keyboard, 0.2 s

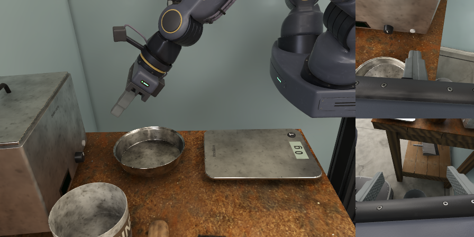R 26 213 1024, 1 54 -84, -98 -15 -11, 110. L -148 302 568, -66 75 -5, -7 0 100, 0. Camera 402, -3 50 86, 100 6 0

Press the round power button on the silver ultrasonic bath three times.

L> a16 f21 s3
